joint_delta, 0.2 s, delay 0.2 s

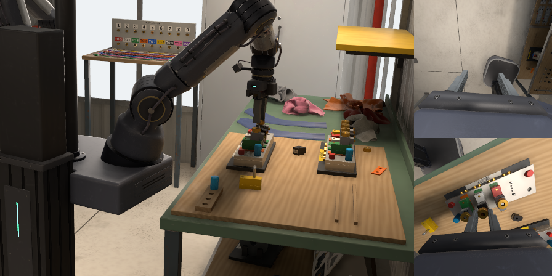R joints 59 28 58 100 -47 70 -73, 426 -360 143, 0 1 -100, 100 -6 0, 22. L joints 26 2 7 115 -23 58 3, 336 359 168, 0 1 -100, 18 -98 -1, 70. Torso joints 540. Base. Camera -1213 -973 562, 87 42 -27, 44 -90 4

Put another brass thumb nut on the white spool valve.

R497508493503492492504494 B500500500
